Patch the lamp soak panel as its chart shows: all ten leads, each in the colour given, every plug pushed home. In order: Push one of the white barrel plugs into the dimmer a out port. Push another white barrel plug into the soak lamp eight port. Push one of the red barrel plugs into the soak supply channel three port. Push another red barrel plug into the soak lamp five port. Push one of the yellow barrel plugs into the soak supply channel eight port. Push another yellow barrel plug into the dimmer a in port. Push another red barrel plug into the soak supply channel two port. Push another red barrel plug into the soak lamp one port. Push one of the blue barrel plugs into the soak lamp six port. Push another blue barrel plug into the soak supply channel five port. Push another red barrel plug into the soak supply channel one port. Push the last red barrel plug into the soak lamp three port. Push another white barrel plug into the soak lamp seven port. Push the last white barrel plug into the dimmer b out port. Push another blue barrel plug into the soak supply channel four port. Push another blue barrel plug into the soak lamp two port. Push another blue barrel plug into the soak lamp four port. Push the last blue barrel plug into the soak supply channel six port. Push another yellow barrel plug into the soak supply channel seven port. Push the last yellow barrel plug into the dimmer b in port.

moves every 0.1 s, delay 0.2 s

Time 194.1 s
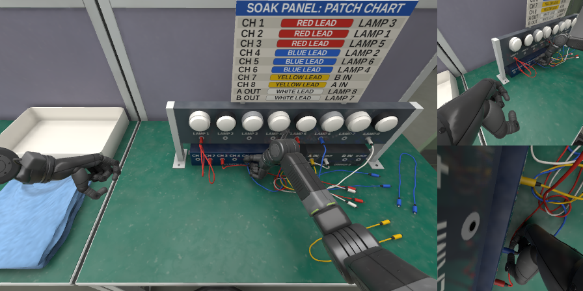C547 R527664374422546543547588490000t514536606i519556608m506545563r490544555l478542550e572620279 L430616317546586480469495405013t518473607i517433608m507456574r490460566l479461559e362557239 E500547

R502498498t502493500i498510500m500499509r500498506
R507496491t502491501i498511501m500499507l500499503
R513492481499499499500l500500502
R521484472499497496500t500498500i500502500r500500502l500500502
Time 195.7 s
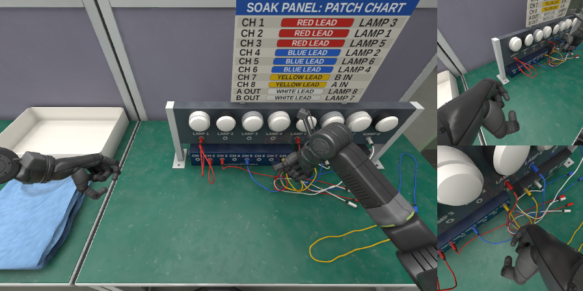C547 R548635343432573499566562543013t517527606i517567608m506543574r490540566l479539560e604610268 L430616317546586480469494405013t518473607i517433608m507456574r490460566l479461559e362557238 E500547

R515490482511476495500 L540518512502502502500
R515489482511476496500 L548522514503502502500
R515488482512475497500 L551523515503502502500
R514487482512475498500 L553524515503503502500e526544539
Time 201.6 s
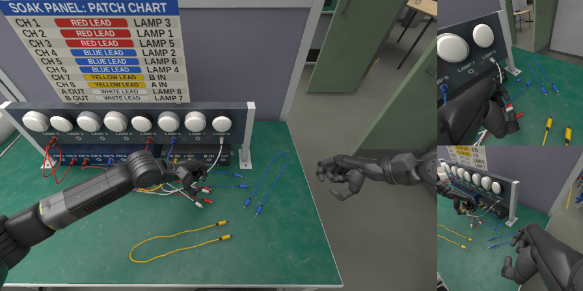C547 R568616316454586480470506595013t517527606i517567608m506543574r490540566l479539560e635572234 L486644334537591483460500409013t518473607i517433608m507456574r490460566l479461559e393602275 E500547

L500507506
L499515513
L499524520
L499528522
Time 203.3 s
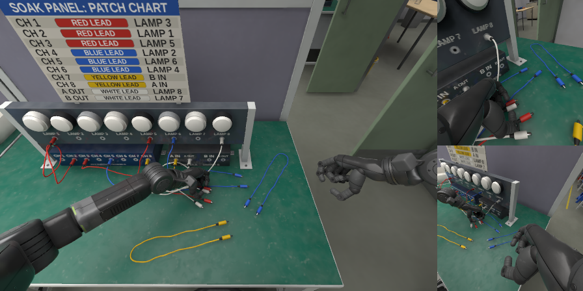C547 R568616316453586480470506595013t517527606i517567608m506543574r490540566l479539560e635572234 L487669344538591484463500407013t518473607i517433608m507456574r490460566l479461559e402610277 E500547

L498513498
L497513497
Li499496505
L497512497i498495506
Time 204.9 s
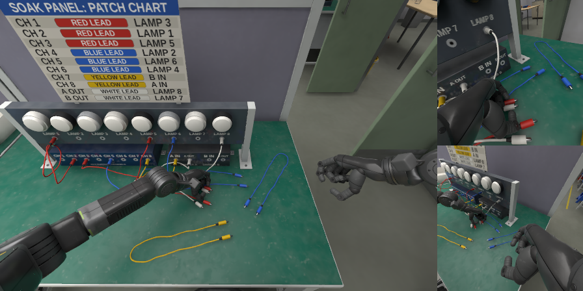C547 R568616316453586480470506595013t517527606i517567608m506543574r490540566l479539560e635572234 L487670345538591487467500406016t518473607i516429612m507456574r490461566l479461559e405613275 E500547

hold
Li500502499
L499499500i500501499
hold
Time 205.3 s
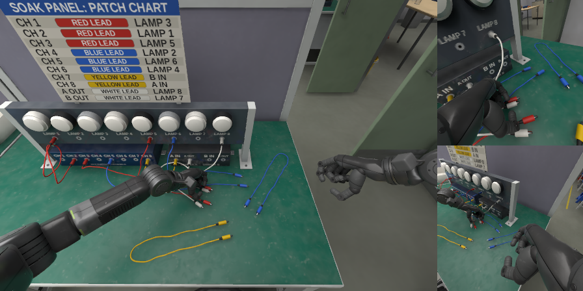C547 R568616316453586480470506595013t517527606i517567608m506543574r490540566l479539560e635572234 L485668344538591486466500406013t518473607i517433609m507456574r490460566l479461559e401610275 E500547

L501500500500503500500
L505503501500509500500
L506506502500511500500
L503508502
L500507500
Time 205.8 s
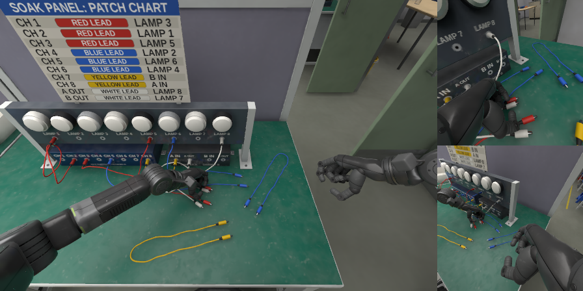C547 R568616316453586480470506595013t517527606i517567608m506543574r490540566l479539560e635572234 L486668344537591484461500408013t518473607i517434608m507456574r490460566l479461559e402609277 E500547

L499505499
hold
hold
L500501501
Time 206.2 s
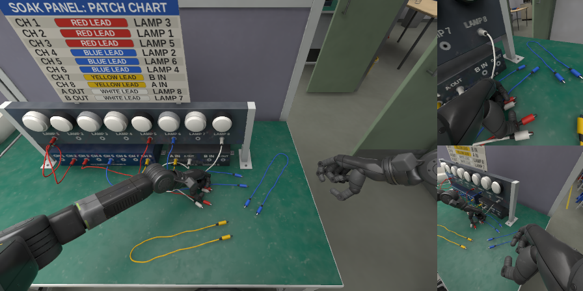C547 R568616316453586480470506595013t517527606i517567608m506543574r490540566l479539560e635572234 L487671345536591482456500410013t518473607i517434608m507456574r490460566l479461559e403609278 E500547

L501501504
L503501507i500499501
L503500508
L502500506
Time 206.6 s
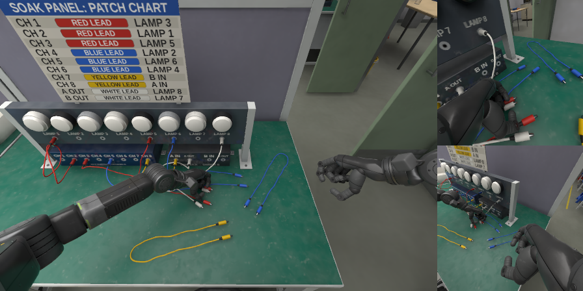C547 R568616316453586480470506595013t517527606i517567608m506543574r490540566l479539560e635572234 L487671346536591482456500410013t518473607i518434607m507456574r490460566l479461559e404609279 E500547

hold
L500497500
L498490498
L494488496
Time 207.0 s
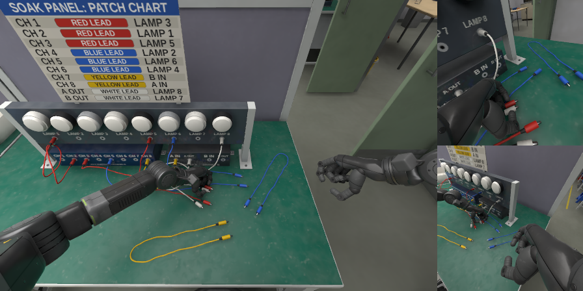C547 R568616316453586480470506595013t517527606i517567608m506543574r490540566l479539560e635572234 L488671348536591482456499410013t518473607i517433608m507456574r490460566l479461559e406609281 E500547

L488490493
L487495493
L492498496
L497499499
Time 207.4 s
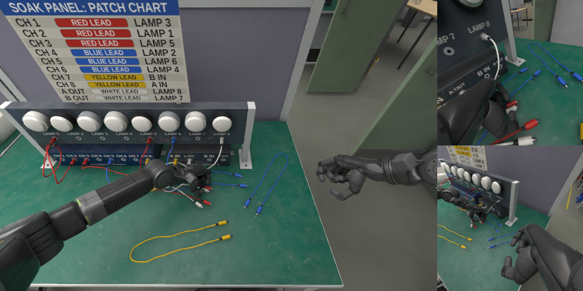C547 R568616316453586480470506595013t517527606i517567608m506543574r490540566l479539560e635572234 L486668346536591482456500410013t518473607i517433608m507456574r490460566l479461559e403608279 E500547

hold
hold
hold
hold
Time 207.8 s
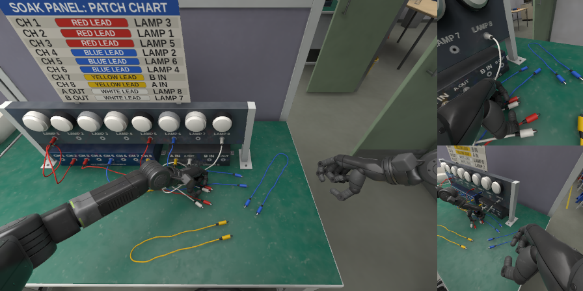C547 R568616316453586480470506595013t517527606i517567608m506543574r490540566l479539560e635572234 L485668345536591482456500410013t518473607i517433608m507456574r490460566l479461559e401607279 E500547

L499500494495501503500
L499501490490501505500
L499504492491501504500
L499508497
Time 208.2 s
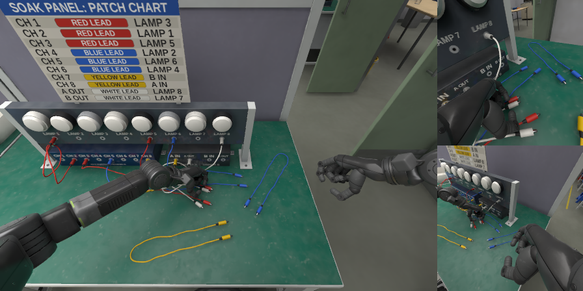C547 R568616316453586480470506595013t517527606i517567608m506543574r490540566l479539560e635572234 L484668345535591480456497410013t518473607i517433608m507456574r490460566l479461559e402607279 E500547

L499507499
L500505499
L501502498
L504501497
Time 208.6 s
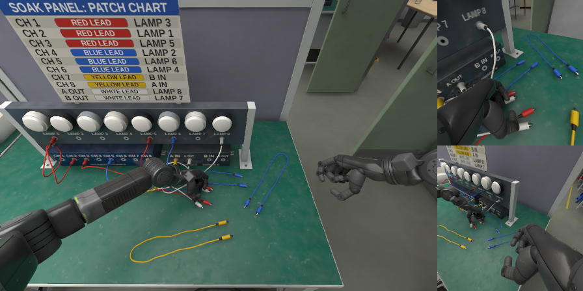C547 R568616316453586480470506595013t517527606i517567608m506543574r490540566l479539560e635572234 L484670342531591472456488411013t518473607i517433608m507456574r490460566l479461559e403607281 E500547

L508501495
L512501493
L514501491
L515501490
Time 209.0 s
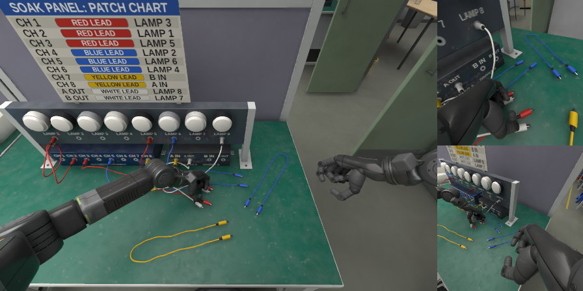C547 R568616316453586480470506595013t517527606i517567608m506543574r490540566l479539560e635572234 L486670342532591472456489411013t518473607i518434607m507456574r490460566l479461559e404608281 E500547

L515501491i499499501e506503502
L513500493e506502502
L509498495e505502501
L506498496e503501500
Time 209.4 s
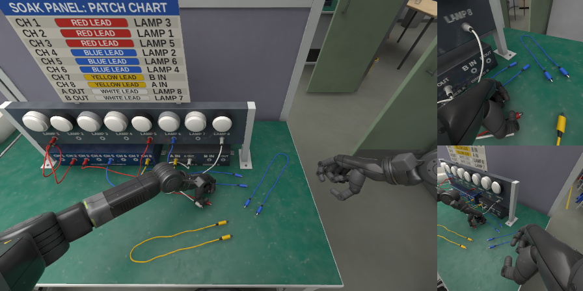C547 R568616316453586480470506595013t517527606i517567608m506543574r490540566l479539560e635572234 L492671338531591472455488411013t518473607i517433608m507456574r490460566l479461559e407609281 E500547

L503494498
L501488500501500499500
L499487505506500497500
L499491509510500495500
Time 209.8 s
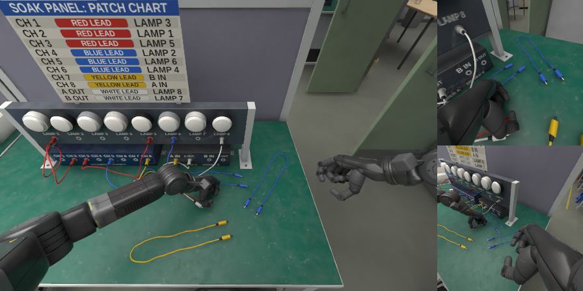C547 R568616316453586480470506595013t517527606i517567608m506543574r490540566l479539560e635572234 L495671337531591472456488411013t518473607i517433608m507456574r490460566l479461559e408610281 E500547

L499496507508500496500
L499498503
hold
L499499500
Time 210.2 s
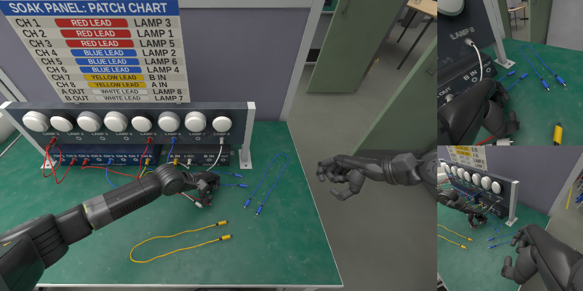C547 R568616316453586480470506595013t517527606i517567608m506543574r490540566l479539560e635572234 L496667340536591481455499411013t518473607i517433608m507456574r490460566l479461559e406610279 E500547

hold
hold
L494498495501499500500
L489496490
L485496485500499499500
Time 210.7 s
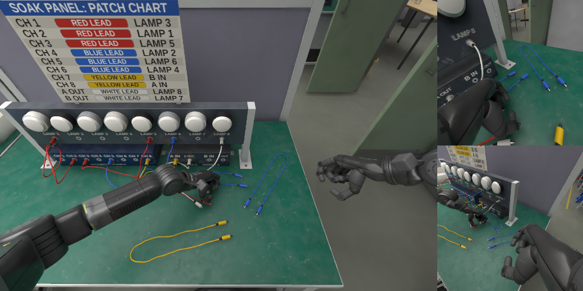C547 R568616316453586480470506595013t517527606i517567608m506543574r490540566l479539560e635572234 L496666340536591481455499411013t518473607i517433608m507456574r490460566l479461559e406610279 E500547

L484496484500499499500
L486498486500499500500
L489498489500499500500
L494499494
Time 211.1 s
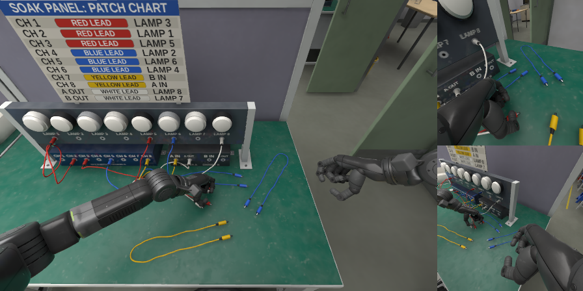C547 R568616316453586480470506595013t517527606i517567608m506543574r490540566l479539560e635572234 L491665335537591483457500410013t518473607i517433608m507456574r490460566l479461559e400610274 E500547

hold
hold
hold
hold
L504503500
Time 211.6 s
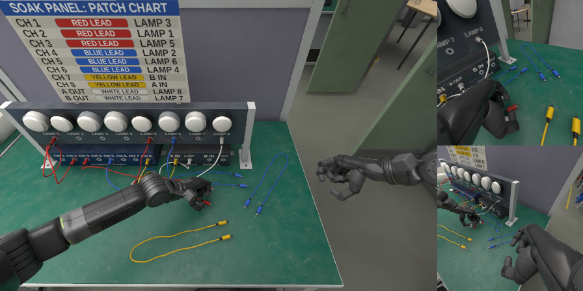C547 R568616316453586480470506595013t517527606i517567608m506543574r490540566l479539560e635572234 L488665332537591483458500409013t518473607i517433608m507456574r490460566l479461559e397609272 E500547

L509508500500499500500
L511514500
L511516500500498500500
L507516500
L502512500
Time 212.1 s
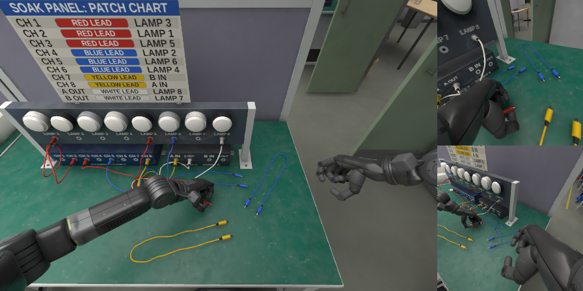C547 R568616316453586480470506595013t517527606i517567608m506543574r490540566l479539560e635572234 L491667332537591483458500409013t518473607i517433608m507456574r490460566l479461559e400612272 E500547

L497507501
L495503502
L492501503
L489499504
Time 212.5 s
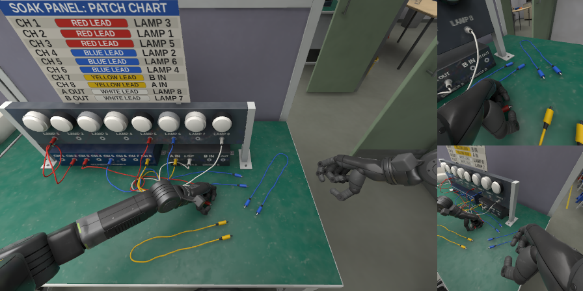C547 R568616316453586480470506595013t517527606i517567608m506543574r490540566l479539560e635572234 L493673333537591484460500409013t518473607i517433608m507456574r490460566l479461559e403614272 E500547

L489499504i500501499
L490500504
L493502503
L496503501
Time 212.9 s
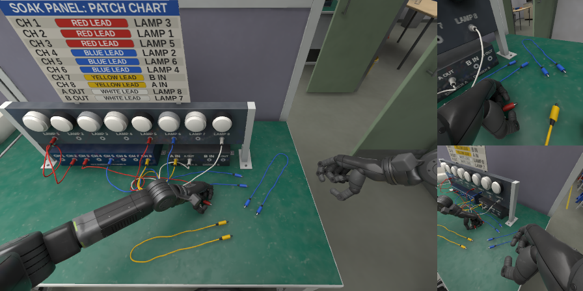C547 R568616316453586480470506595013t517527606i517567608m506543574r490540566l479539560e635572234 L489674334537591484460500409013t518473607i517433608m507456574r490460566l479461559e401613272 E500547

L498503500
Lt498500500
hold
Li500499501
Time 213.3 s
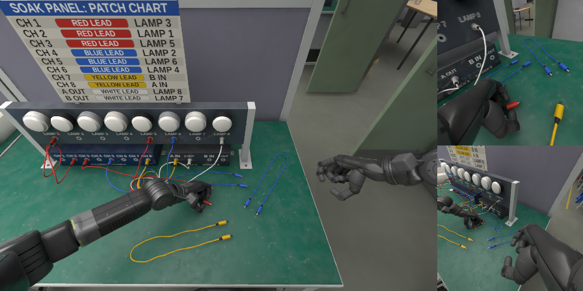C547 R568616316453586480470506595013t517527606i517567608m506543574r490540566l479539560e635572234 L488674335537591484460500409013t519473606i517434607m507456574r490460566l479461559e401612272 E500547

hold
Lt497499500
hold
L499503499
